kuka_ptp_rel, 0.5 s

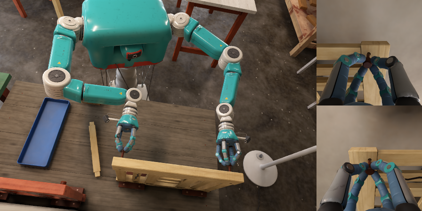R joints 96 33 -84 94 6 -99 -34, 649 -116 300, 95 -33 0, 23 67 -71, 12, tips 0 -11 123, 13 0 123, 0 14 123, -12 0 123. L joints 83 57 -77 71 -26 -14 -14, 779 260 300, 94 -33 1, 23 67 71, 14, tips 0 13 123, 18 0 123, 0 -14 123, -10 0 123. Torso joints 331. Base. Camera 861 -140 1026, -44 23 -87, 23 96 14

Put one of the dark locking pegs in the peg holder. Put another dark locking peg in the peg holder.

R: PTP_REL {A1 -0.31, A2 0.54, A3 4.81, A4 6.38, A5 11.73, A6 0.57, A7 -5.99}
R: GRIP(0.3)
R: SET_index({index_x -0.3, index_y 0.0, index_z 1.2})
L: PTP_REL {A1 4.54, A2 11.16, A3 -13.82, A4 26.20, A5 17.28, A6 -22.06, A7 -5.05}
L: GRIP(0.0)
L: SET_thumb({thumb_x 0.0, thumb_y -5.8, thumb_z -4.3})
L: SET_index({index_x -7.7, index_y 0.0, index_z -5.4})
L: SET_middle({middle_x 0.0, middle_y 8.2, middle_z -6.3})
L: SET_ring({ring_x 8.1, ring_y 0.0, ring_z -5.7})
SET_torso({t1 -1.5})
